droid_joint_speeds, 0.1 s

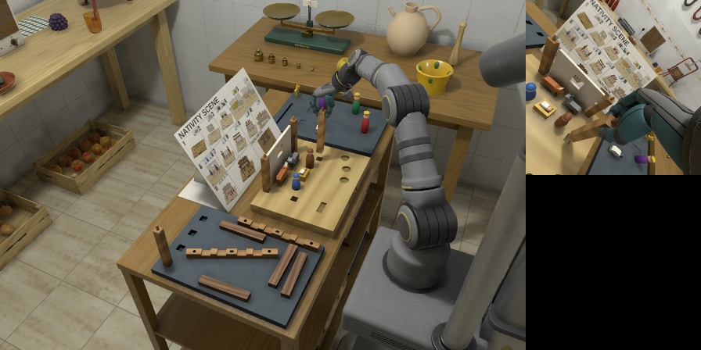R joints 52 38 -3 69 39 56 -72, 455 -386 224, 0 0 -100, 100 0 0, 17, tips 13 22 105, 18 52 106, 3 53 105. Torso joints 525. Base. Camera 36 748 1052, 37 -65 -67, -89 -46 -5

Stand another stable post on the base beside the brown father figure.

[0.02, 0.07, 0.02, -0.01, 0.02, -0.04, -0.05, 0.97, 0.000, 0.000, 0.000, 0.000, 0.000, 0.000, 0.000, 0.000, 0.000, 0.000, 0.000, 0.000, 0.00]
